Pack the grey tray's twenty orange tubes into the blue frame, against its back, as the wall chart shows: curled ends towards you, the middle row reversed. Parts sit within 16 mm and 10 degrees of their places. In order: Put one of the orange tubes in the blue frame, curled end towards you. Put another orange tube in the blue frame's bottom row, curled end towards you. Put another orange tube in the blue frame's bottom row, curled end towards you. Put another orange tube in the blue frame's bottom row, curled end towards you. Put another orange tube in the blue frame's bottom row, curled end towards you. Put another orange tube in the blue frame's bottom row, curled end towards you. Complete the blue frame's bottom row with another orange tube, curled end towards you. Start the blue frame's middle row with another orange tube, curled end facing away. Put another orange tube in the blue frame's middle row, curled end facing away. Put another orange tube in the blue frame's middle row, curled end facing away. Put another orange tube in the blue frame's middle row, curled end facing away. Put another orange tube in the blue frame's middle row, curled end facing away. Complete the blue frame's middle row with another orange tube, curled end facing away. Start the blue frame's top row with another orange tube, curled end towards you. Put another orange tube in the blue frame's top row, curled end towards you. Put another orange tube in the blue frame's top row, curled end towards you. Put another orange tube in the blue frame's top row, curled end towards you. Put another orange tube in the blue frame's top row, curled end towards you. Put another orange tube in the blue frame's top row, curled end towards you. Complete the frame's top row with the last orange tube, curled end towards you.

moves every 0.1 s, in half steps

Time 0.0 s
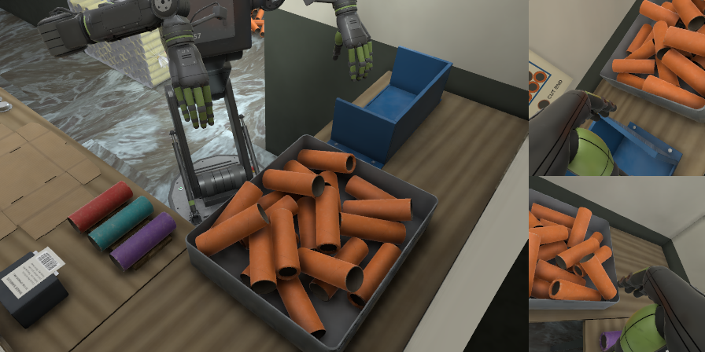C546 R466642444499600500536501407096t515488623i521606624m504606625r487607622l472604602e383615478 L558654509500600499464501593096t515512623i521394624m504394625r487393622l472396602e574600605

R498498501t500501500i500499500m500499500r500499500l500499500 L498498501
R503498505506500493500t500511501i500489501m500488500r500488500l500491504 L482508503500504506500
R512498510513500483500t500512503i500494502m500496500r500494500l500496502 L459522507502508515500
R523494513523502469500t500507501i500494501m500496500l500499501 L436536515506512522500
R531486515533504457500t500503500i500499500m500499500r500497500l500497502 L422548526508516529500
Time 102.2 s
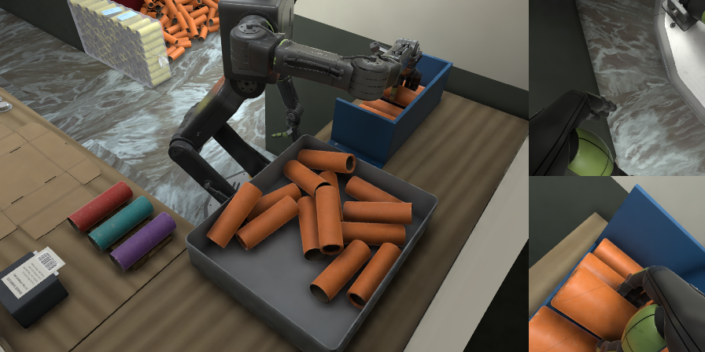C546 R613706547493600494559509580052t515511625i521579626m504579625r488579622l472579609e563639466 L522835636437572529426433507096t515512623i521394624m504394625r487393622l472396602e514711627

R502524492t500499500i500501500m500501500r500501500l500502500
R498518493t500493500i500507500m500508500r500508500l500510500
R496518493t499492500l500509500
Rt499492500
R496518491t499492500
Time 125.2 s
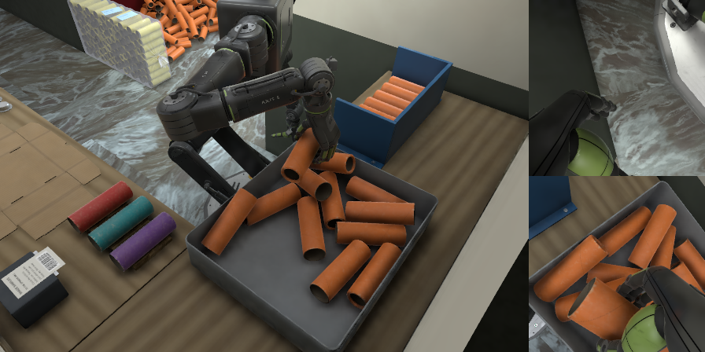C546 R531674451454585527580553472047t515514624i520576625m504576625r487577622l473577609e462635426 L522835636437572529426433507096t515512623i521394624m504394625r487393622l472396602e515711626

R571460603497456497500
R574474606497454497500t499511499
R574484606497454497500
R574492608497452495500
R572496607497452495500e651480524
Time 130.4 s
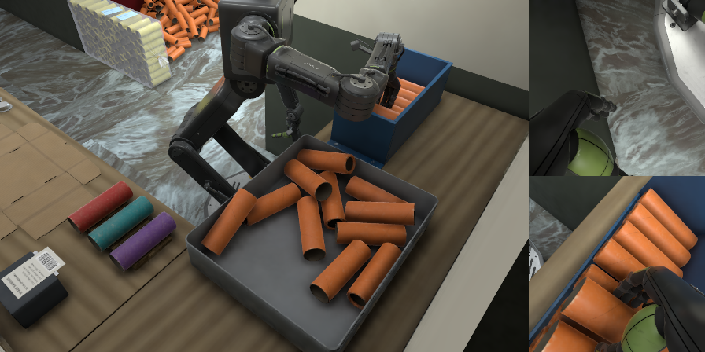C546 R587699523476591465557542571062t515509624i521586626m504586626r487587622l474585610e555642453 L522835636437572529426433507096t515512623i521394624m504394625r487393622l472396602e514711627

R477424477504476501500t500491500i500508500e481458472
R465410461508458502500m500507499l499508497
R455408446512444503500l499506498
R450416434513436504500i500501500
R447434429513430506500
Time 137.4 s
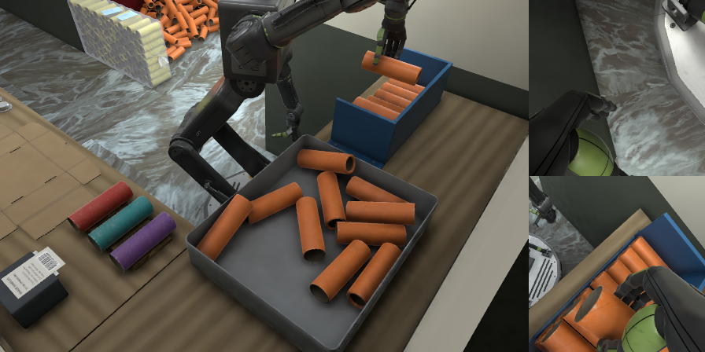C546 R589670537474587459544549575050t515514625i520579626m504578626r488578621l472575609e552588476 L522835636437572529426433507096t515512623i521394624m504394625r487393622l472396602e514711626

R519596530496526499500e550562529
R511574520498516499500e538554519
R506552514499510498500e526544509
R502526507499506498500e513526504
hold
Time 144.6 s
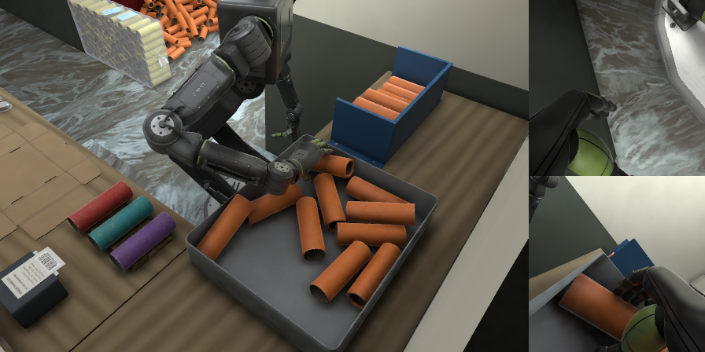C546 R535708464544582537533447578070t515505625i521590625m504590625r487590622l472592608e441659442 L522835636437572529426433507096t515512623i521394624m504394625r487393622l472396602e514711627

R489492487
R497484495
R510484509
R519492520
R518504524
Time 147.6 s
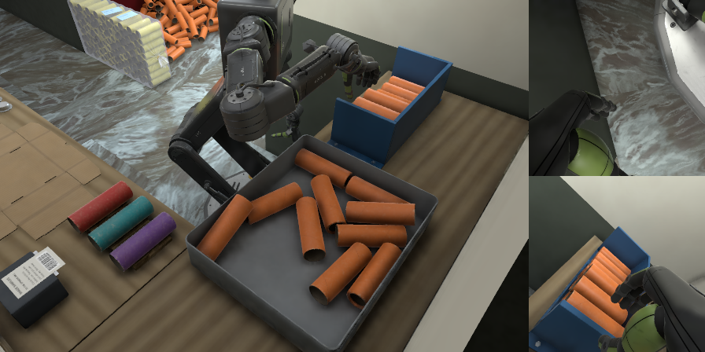C546 R567666500511599509558486580044t515517624i521576626m504576625r487576622l473579609e498627420 L522835636437572529426433507096t515512623i521394624m504394625r487393622l472396602e514711627

R582502594481508530500e691428558
R583510596481508530500e680438586
R585520599481508530500
R583532598483506531500
R582548594483506531500
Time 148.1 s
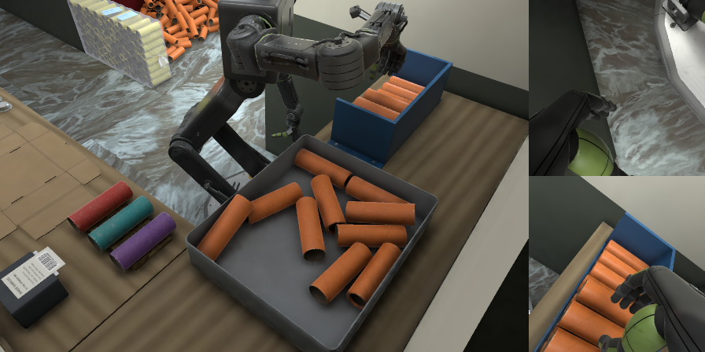C546 R588670526482598492562518576044t515517624i521576626m504576625r487576622l473579609e545614444 L522835636437572529426433507096t515512623i521394624m504394625r487393622l472396602e514711626

R576558586484504529500e604516627
R568560575487502525500e584530623
R557554564490502522500e562534611
R541540545491502516500
R524526525495502509500
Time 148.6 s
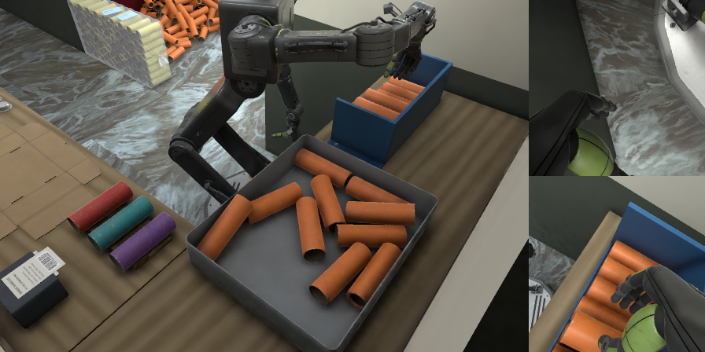C546 R604684546459589481557541571044t515517624i521576626m504576625r487576622l473579609e566621476 L522835636437572529426433507096t515512623i521394624m504394625r487393622l472396602e514711627

R509510507
R501500498
hold
hold
hold
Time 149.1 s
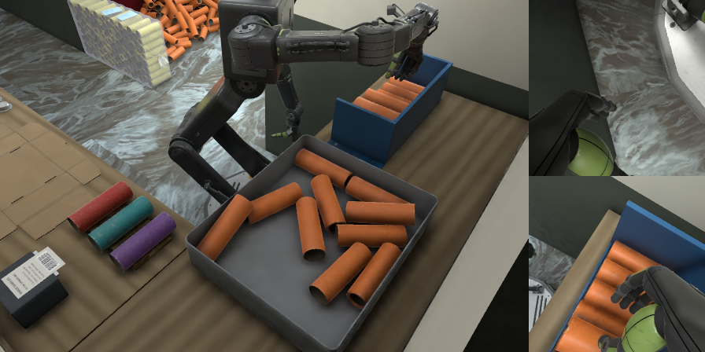C546 R605686547458589481557542571044t515517624i521576626m504576625r487576622l473579609e567622478 L522835636437572529426433507096t515512623i521394624m504394625r487393622l472396602e514711627

hold
R497498495
hold
R497496497
hold
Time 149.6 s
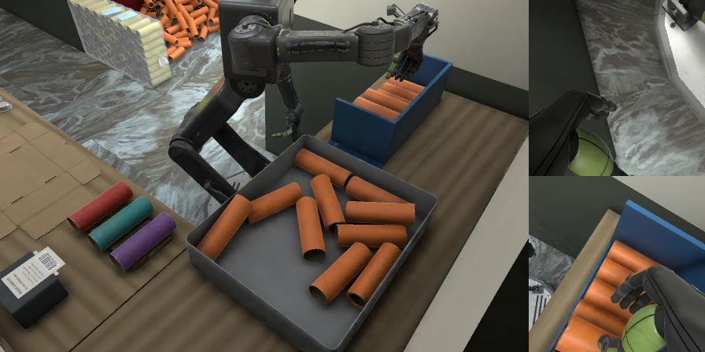C546 R605686547458589481557542571044t515517624i521576626m504576625r487576622l473579609e567622478 L522835636437572529426433507096t515512623i521394624m504394625r487393622l472396602e514711627

hold
R499516512491494502500t500497500i500503500m500503500r500504500l500503500
R500536521483490501500
R503550518485492502500
R505552504492496500500
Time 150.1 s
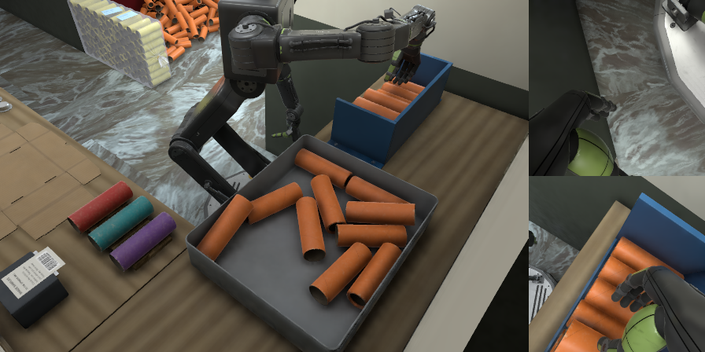C546 R605692550458586472553549570049t515515624i521579626m504579625r487580622l473582610e569625486 L522835636437572529426433507096t515512623i521394624m504394625r487393622l472396602e514711627

R501550488496498499500
R500542479e500514494
R493530481500500500500e499510489
R490516485t500494500i500505500m500506500r500505500l500505500e497504487
R493508490t500492500i500507500m500507500r500507500l500507500e500506492
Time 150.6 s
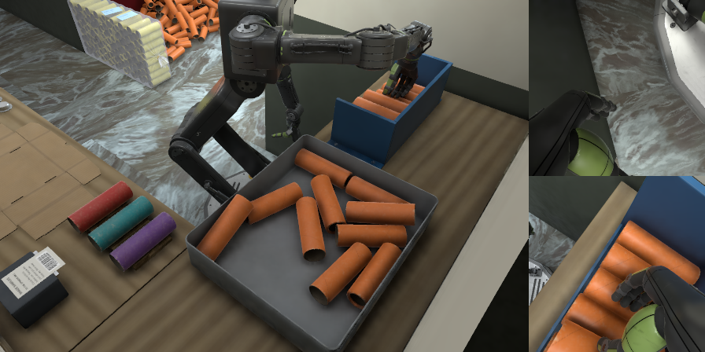C546 R605702546458586470552550569050t515514624i521580626m504579625r487580622l473584610e569629485 L522835636437572529426433507096t515512623i521394624m504394625r487393622l472396602e514711626

Rt500491500m500508501r500508500e499504496
Rt501493500i500506500m500507501r500507500
R497508495t501495500m500507501r500507500
Rt501497500i500506500m500507501r500508500
Rm499508501
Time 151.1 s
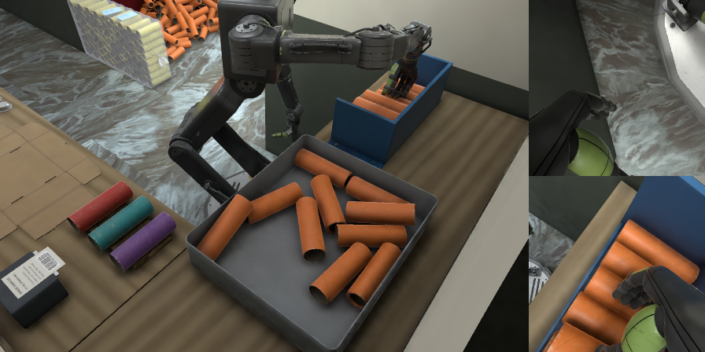C546 R605702546459586470552550569063t515506624i521584626m504583625r488584622l473589609e569629484 L522835636437572529426433507096t515512623i521394624m504394625r487393622l472396602e514711626

Rr500508500
Rt501499500i500506499m499509500r499508500
R497504495r499509499
R494490492i500506499m499509500
R492472492t501500500
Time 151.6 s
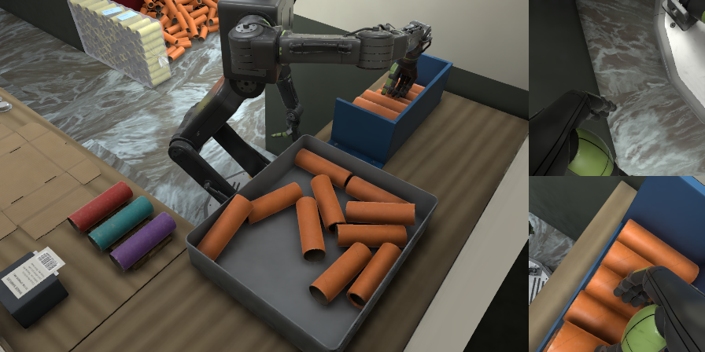C546 R604701545459586470552550569069t515505624i521589625m504589625r487590621l473589609e569629483 L522835636437572529426433507096t515512623i521394624m504394625r487393622l472396602e514711626

R491452493t500501500i500499501r500502500
R487432486503504497500t499494500i500505501m501504500r501504501l500507497
R479414465504508493500i500504500m501502500r501502501e475438447
R468418435504514487500e457432415
R457440409505520481500t500498500i500501500r500499500l500501500
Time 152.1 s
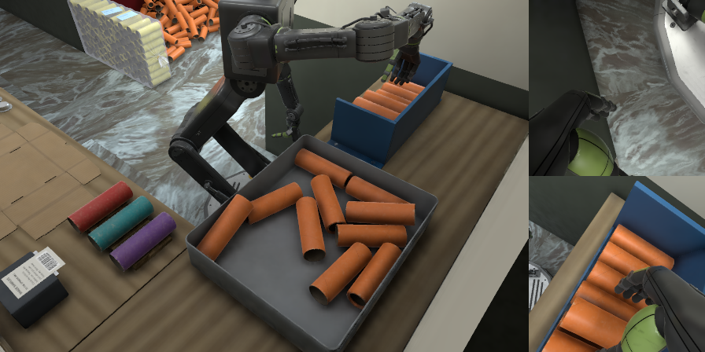C546 R600683537462589474559545567080t515500624i521594625m504595625r488596622l473595607e563616471 L522835636437572529426433507096t515512623i521394624m504394625r487393622l472396602e514711626

R452464391508522477500
R449480384507524475500l500500501
R447488385505524474500e395490387
R446490387505522474500e382498396
R446490387503522474500e371514406
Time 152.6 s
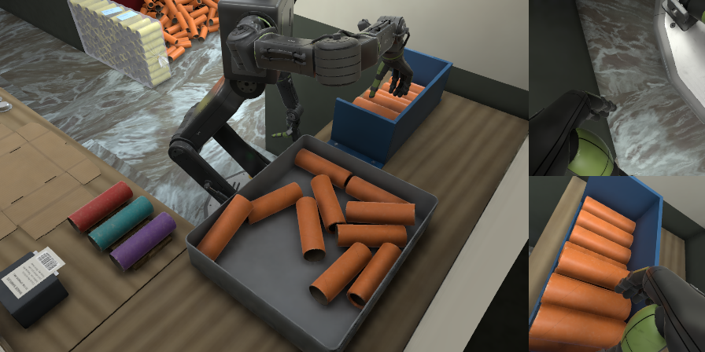C546 R588678507480597487581524554081t515499624i521595626m504595625r488595621l473594607e536612438 L522835636437572529426433507096t515512623i521394624m504394625r487393622l472396602e514711626

R447490385501522475500e363530418
R447492385501522475500e353544432
R449492386499522475500
R449492386497520474500
R448492388496518476500
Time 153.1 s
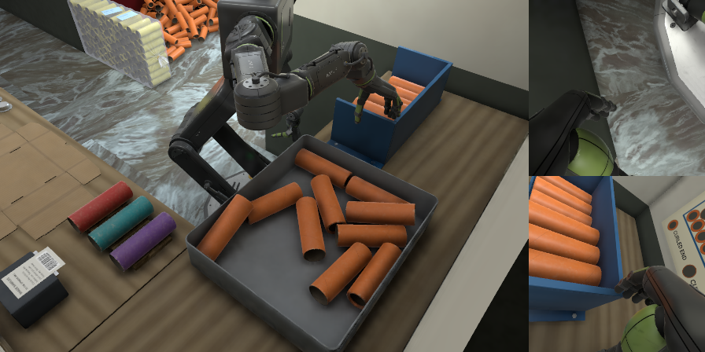C546 R574676476503599490593501536081t515499624i521595626m504595625r488595621l473594607e494625420 L522835636437572529426433507096t515512623i521394624m504394625r487393622l472396602e514711626

R449492392496518476500
R453494402494518478500
R461496416495516482500e393566534
R473496441495510488500e427550529
R487498465498506493500
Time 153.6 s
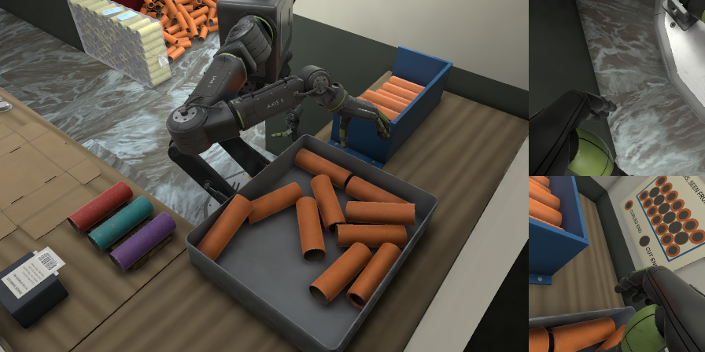C546 R563674452521597485596483523081t515499624i521595626m504595625r488595621l473594607e461644427 L522835636437572529426433507096t515512623i521394624m504394625r487393622l472396602e515711626

R497500487
hold
R502498501
R502498501
hold
hold
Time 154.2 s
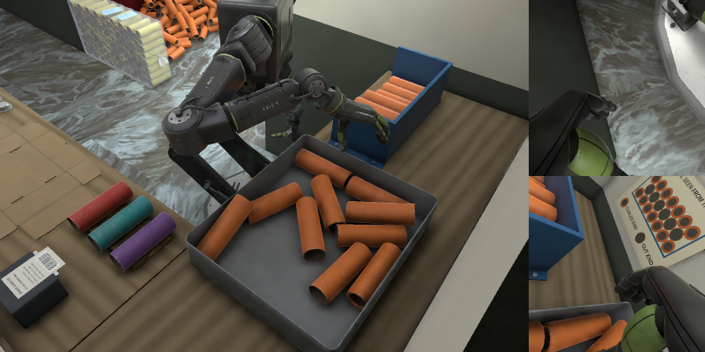C546 R563674450522596484596482521081t515499624i521595626m504595625r488595621l473594607e459646428 L522835636437572529426433507096t515512623i521394624m504394625r487393622l472396602e515711626

hold
R505500504
hold
hold
hold
R501498502 B497499500
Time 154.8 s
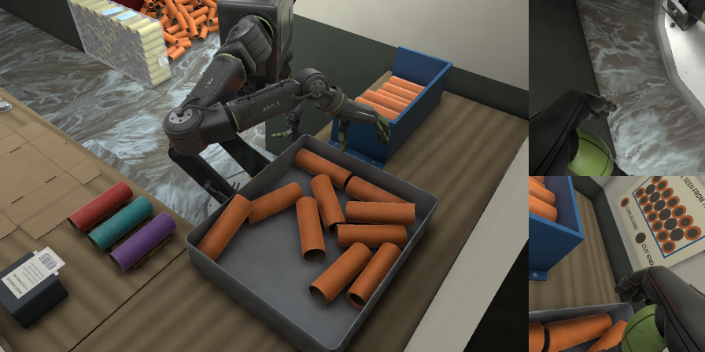C546 R563674450522596484596482522081t515499624i521595626m504595625r488595621l473594607e460645427 L522835636437572529426433507096t515512623i521394624m504394625r487393622l472396602e515711626

B488494500
R499498502 B474487499
B462482498
B459481498
B464483498
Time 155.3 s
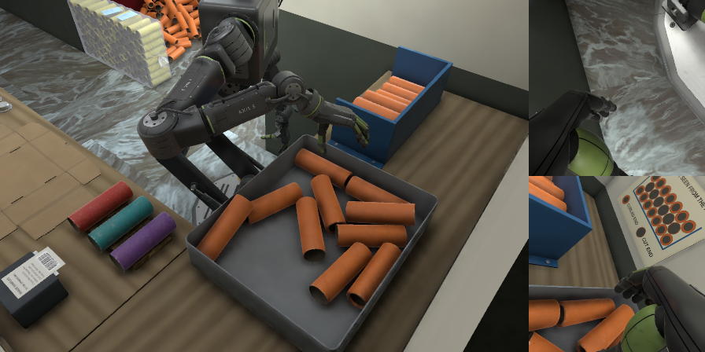C546 R547674447522596484596482521081t515499624i521595626m504595625r488595621l473594607e443646424 L506835632438572529426433507096t515512623i521394624m504394625r487393622l472396602e499711622

B476489499
hold
hold
hold
hold
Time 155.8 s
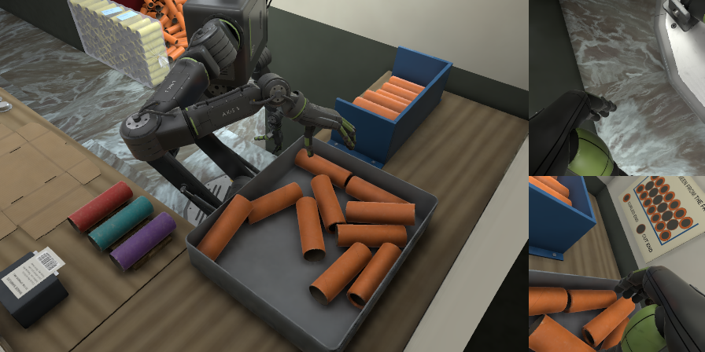C546 R542674445521596484596483521081t515499624i521595626m504595625r488595621l473594607e438644422 L501835631437572529426433508096t515512623i521394624m504394625r487393622l472396602e494711621

hold
hold
hold
hold
R506524502498502499500
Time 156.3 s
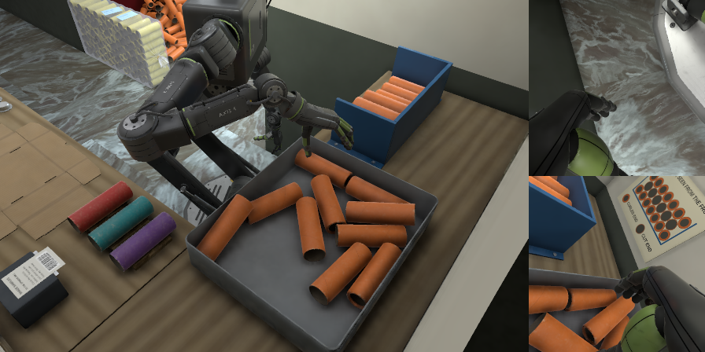C546 R540674445522596484596482521081t515499624i521595626m504595625r488595621l473594607e437645423 L500835631438572530426433507096t515512623i521394624m504394625r487393622l472396602e493711621

R504554499499502498500
R501586498499504496500
R503604497498506493500
R505610497496506493500e508486494
R505606497496504493500t500505500i500496500m500495500r500495500l500497501e527474485
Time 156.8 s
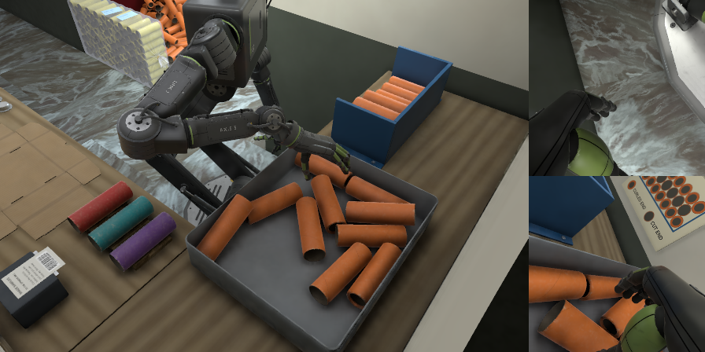C546 R541697444526595481596478517081t515499624i521595626m504595625r488595621l473594607e435644423 L500835631438572530426433508096t515512623i521394624m504394625r487393622l472396602e493711621

R507594498e541478480
R509574496t500510500i500491500m500490500r500490500l500493502e552482479
R512554493t500511500i500489500m500488500r500488500l499489500e549486482
R510540494t500511500i500489500m500488500r500488500e541488487
R507520498t500499500i500500499m499500500r500496500l499498499
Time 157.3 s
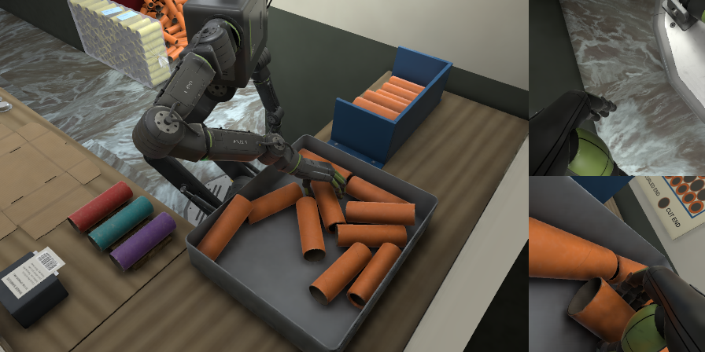C546 R543717443527594480596476517054t515512625i521582626m504581625r488580621l473579610e447639418 L500835631437572530426433507096t515512623i521394624m504394625r487393622l472396602e493711621

R504508499t500507500i500497500m500499500r500497500l500500499
R502502501t501518497i500492499m500496499
Rt502528495i499485499m500491499r500497500l500498500
Rm500493499l500498500
Rt501524495i499486498m500490499r500495499l500495500
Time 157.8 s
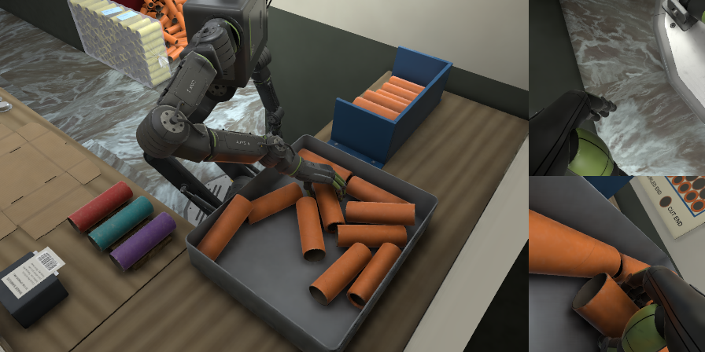C546 R543718443527594480596476517046t516518624i521578625m504579625r487580622l473579609e449639418 L500835631438572530426433508096t515512623i521394624m504394625r487393622l472396602e493711621

Rt501521495i500487498
Rt500519496i500489498m500492498r500496500
Rt500517497i500491499m501494499l500499500
R499486502t499513498i500494499m501495499r501498500
R499464502t499512498m500496499e476498506
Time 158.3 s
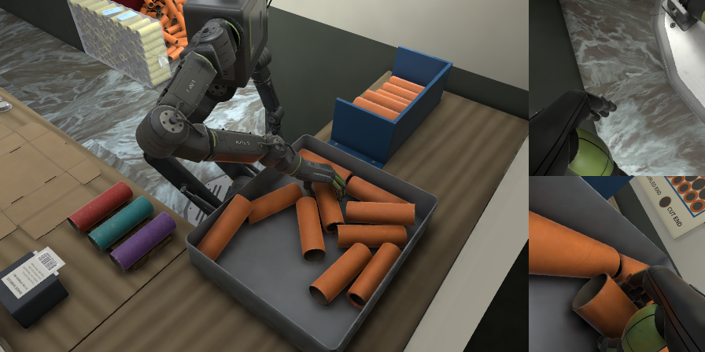C546 R543717443527594480596476517046t516516624i521577625m504578625r487579622l473575609e448639418 L500835631438572530426433507096t515512623i521394624m504394625r487393622l472396602e493711621

R503438511t499511498i500495499m500496499l500499500e475490508 Le498500501
R514414531499496502500t499511499i500496500
R526398549499492502500r500498500
R536392558499490502500t499514498i500494499l500499500
R542394566499490502500i500494499
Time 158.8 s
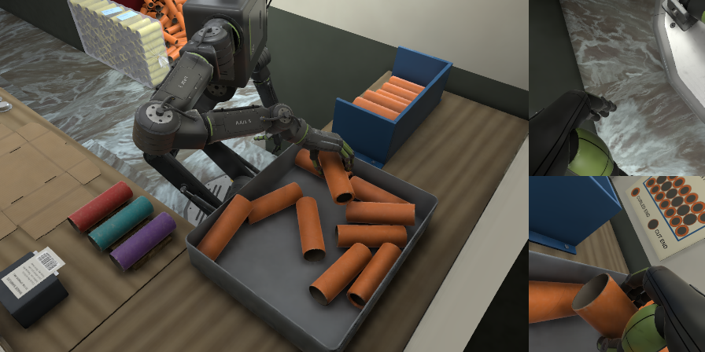C546 R548694452527594481595477521047t516516624i521577625m504578625r488579622l473575609e447636418 L500835631438572530426433507096t515512623i521394624m504394625r487393622l472396602e493711621

R545402575499488502500t499513498
R549414584499486504500i500495500
R556430595499484504500
R563448603499484504500e640452504
R565468608499484502500t498512498e644450522
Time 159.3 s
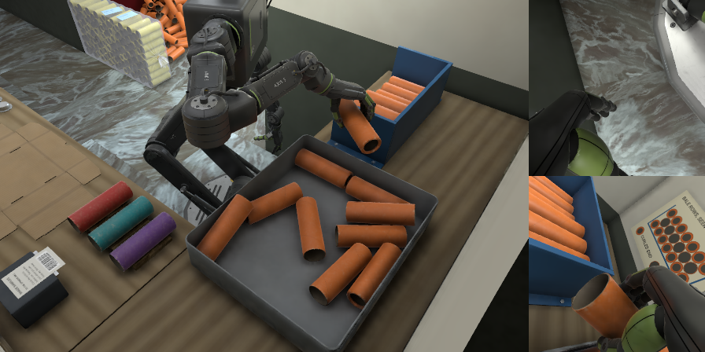C546 R562673475526595484592480534047t516516624i521577625m504578625r488579622l472574609e477628416 L500835631438572530426433507096t515512623i521394624m504394625r487393622l472396602e493711621

R567484610498482501500t498511498
R566494612497482503500i500496499
R566496614499482504500
R566498614499480502500t499512498e615482570
R566498612499480502500t499514498i500495500e604482579
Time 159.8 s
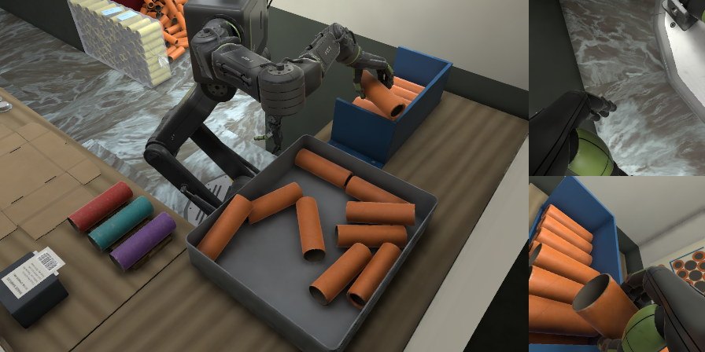C546 R580671506526596486585484550047t515516624i521577625m504578625r488579622l472574609e514620431 L500835631437572530426433507096t515512623i521394624m504394625r487393622l472396602e493711621

R564498612498482501500t499515498i500494500m500495499e595486585
R564498612498482501500t499516498e585492590
R565498610498482501500t499515498e574500591
R565496610500482500500t499513498e564498597
R565496610500480500500t499512498i500495499
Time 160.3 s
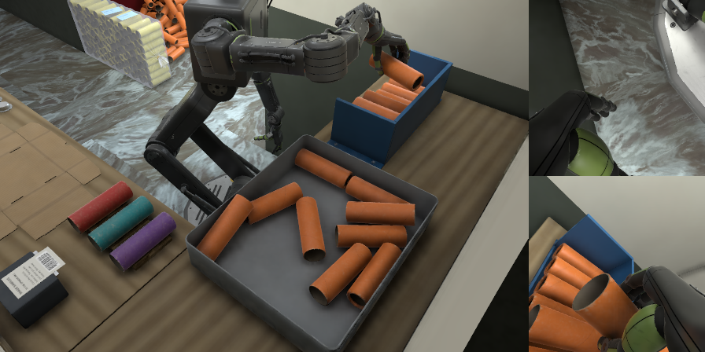C546 R598671537525596488576488564047t515516624i521577625m504578625r488579622l472574609e537617457 L500835631437572529426433508096t515512623i521394624m504394625r487393622l472396602e493711621

R565498608498480499500t499511498i500496499m500496499
R565500608498482499500t499510499
R556516595498484499500t499512499
R538552563498488499500t499514498i500495500m500495499
R524570532t499515498e513568541
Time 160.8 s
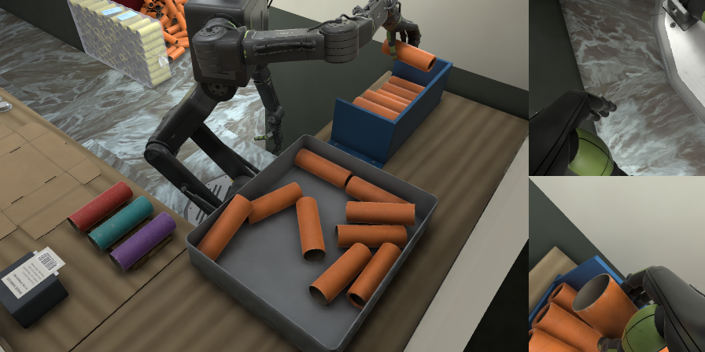C546 R613677564524596490565491575047t515516624i521577625m504578625r488579622l472574609e547624484 L501835631437572529426433508096t515512623i521394624m504394625r487393622l472396602e493711621

R511562505e507570510
R502540494t499513498e502552499
R499518496
Rt499511498i500496499m501496499
hold
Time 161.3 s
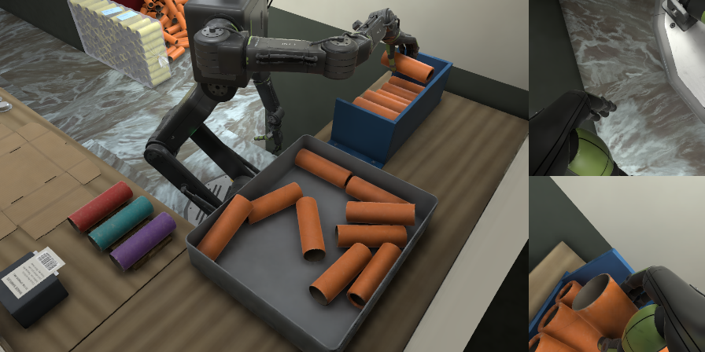C546 R614686565525596490565490575047t515516624i521577625m504578625r488579622l472574609e548635486 L500835631437572529426433508096t515512623i521394624m504394625r487393622l472396602e492711621

Rt499511499
Rt499513498
Rt500515498i500494500m500495499
R495496495t500516498
R493496494t500515498
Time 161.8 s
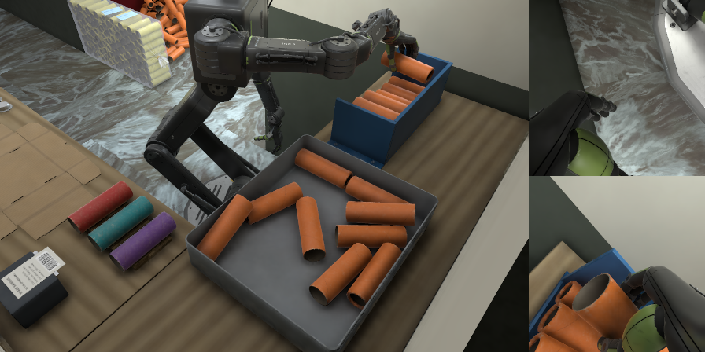C546 R614686565526596490565490575047t515516624i521577625m504578625r488579622l472574609e548635485 L500835631437572529426433508096t515512623i521394624m504394625r487393622l472396602e492711621

R495496495t499514498
Rt499512498i499495499
Rt499511498i499496499m500496499
Rt499510499
R502504501501498498500t499506500i500498500m500498500r500499500
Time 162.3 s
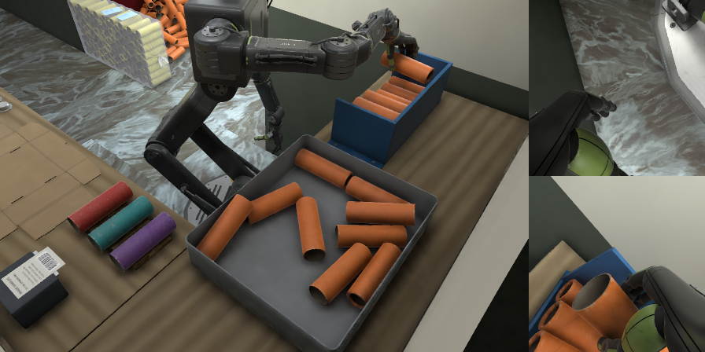C546 R614686564526596490565490575047t515516624i521577625m504578625r488579622l472574609e547635485 L500835631437572529426433508096t515512623i521394624m504394625r487393622l472396602e493711621

R512518508503494497500t500501500i500499500m500499500r500499500
R523534513504490493500t500499500i500502500m500502500r500502500l500502500
R528550512505488491500e498556520
R526558505504492493500e495564519
R518556497503496497500r500499500e496544515
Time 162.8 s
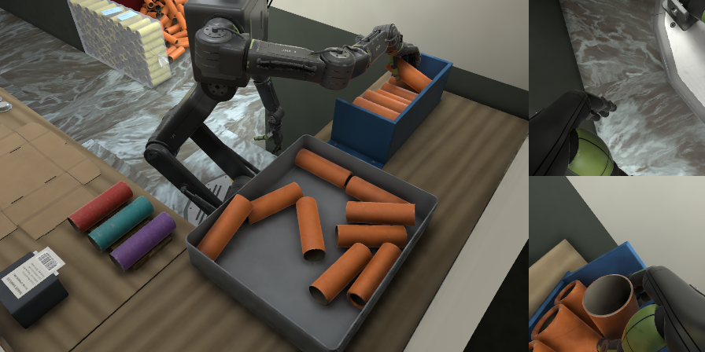C546 R620697567531595495558485580051t515514624i521579625m504580625r488581622l472576609e547646489 L500835631437572529426433508096t515512623i521394624m504394625r487393622l472396602e493711621

R510544493r500499500e495528509
R504530493
R502518494t500492500i500507500m500507500r500507500l500512500
R499508496t500491500m500509500r500508500l501511500
R499504498t500494500m500507500r500508499
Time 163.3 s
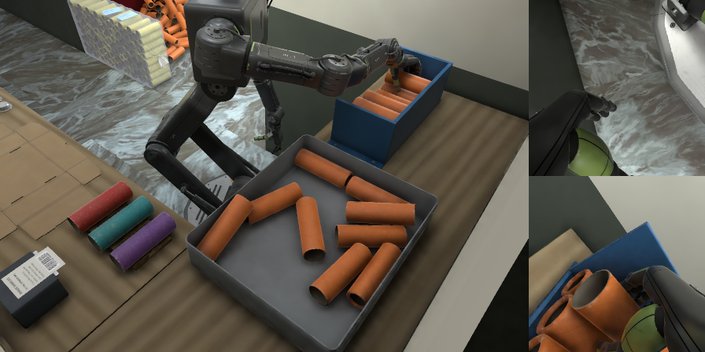C546 R622705566531595496558484580062t515508625i521584625m504586625r487586622l472586609e546651490 L500835631437572529426433508096t515512623i521394624m504394625r487393622l472396602e493711621

Rt500499500m500501500r500502500l500502500
Rm500498500r500499500l499502500
hold
hold
Rr500499500
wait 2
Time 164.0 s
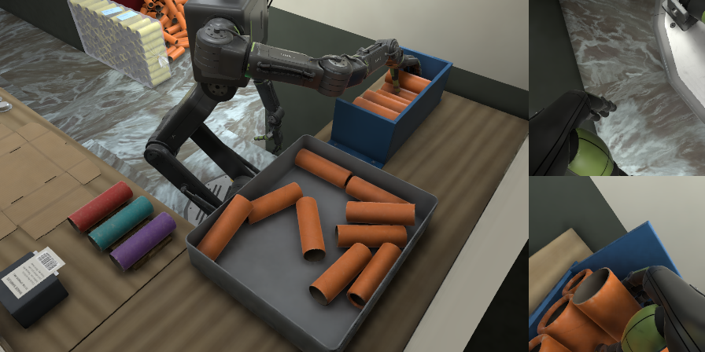C546 R622706566531595496558484580064t515507625i521586625m504587625r488587622l472589609e546651490 L500835631437572529426433508096t515512623i521394624m504394625r487393622l472396602e493711621

R496496501
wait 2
R499498498
R499496498
R499478498
R497456495500502500500t500496500i500504500m500503500r500504500l500503499
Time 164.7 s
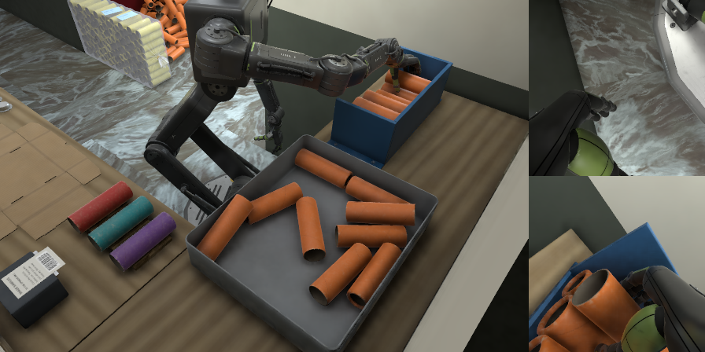C546 R622704567532595496558484580064t515507625i521586625m504587625r488587622l472589609e546650490 L500835631437572529426433508096t515512623i521394624m504394625r487393622l472396602e493711621

R486442477498516501500t500492500i500508500m500508500r500508500l500506498
R470438450498536501500l500506498
R455440425499554504500
R445446408498568506500e493462442
R443450401496574507500e492462454
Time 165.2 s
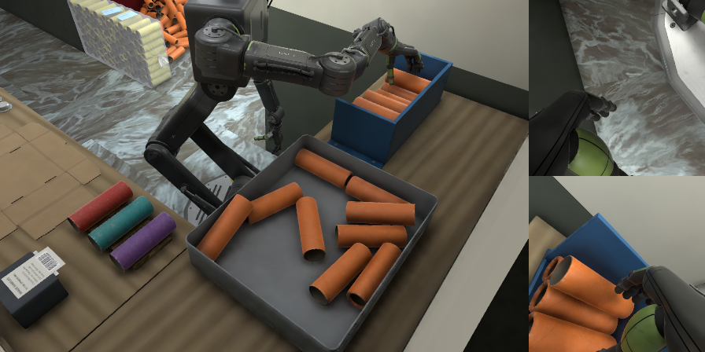C546 R613689551525595484584487553080t515499625i521594625m504594625r488595622l472595607e546641477 L500835631437572529426433508096t515512623i521394624m504394625r487393622l472396602e493711621

R442450396496576507500e492462460
R442454396498576508500
R440458396500576508500
R439462391500578508500
R439470391501578511500e486464467
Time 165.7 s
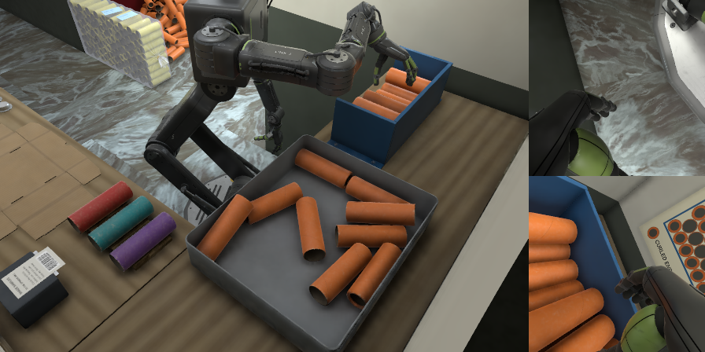C546 R597677522504596473599492485080t515499625i521594625m504594625r488595622l472595607e543635466 L500835631437572529426433508096t515512623i521394624m504394625r487393622l472396602e493711621

R438478389501578511500e480436459
R438484387502578509500e474424459
R437490385504580507500e467426455
R436494387506580508500e459432453
R437496385507580506500e453434454
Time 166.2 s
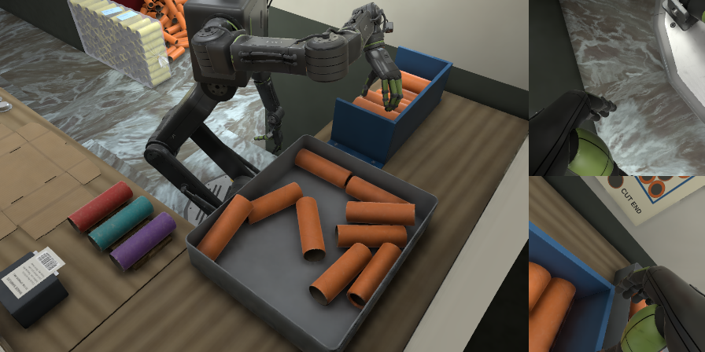C546 R580674492481597484562499422080t515499625i521594625m504594625r488595622l472595607e535616454 L501835631437572529426433508096t515512623i521394624m504394625r487393622l472396602e493711621

R435500384507580506500e445440451
R433500384507582504500e438440454
R433502384507582504500e435462449
R433508384508582502500e433496435
R433518384508580500500e430520431
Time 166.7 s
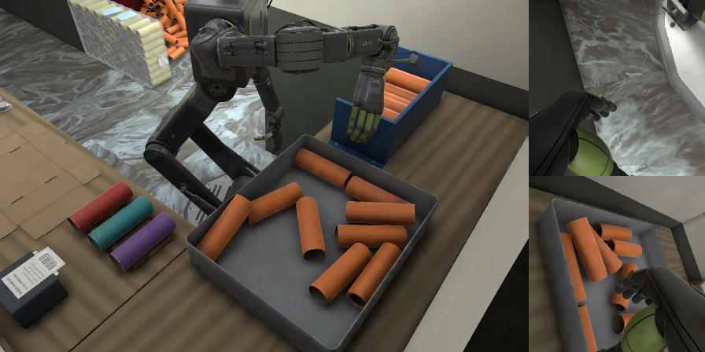C546 R563674462476597508492506401080t515499625i521594625m504594625r488595622l472595607e518606439 L500835631437572529426433507096t515512623i521394624m504394625r487393622l472396602e493711621

R435526384508578500500e426530431
R436532388506576500500e424536439
R435540392505576497500e423536447
R436544397505574497500
R437546399504572495500
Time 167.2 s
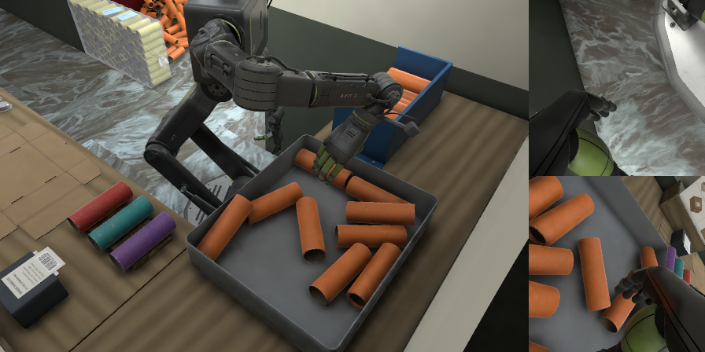C546 R546684432492596527428513432080t515499625i521594625m504594625r488595622l472595607e496616422 L500835631437572530426433507096t515512623i521394624m504394625r487393622l472396602e493711621

R437550399503572497500
R440548404501568496500
R445544414501562496500
R458532434499550496500
R473520457499534496500
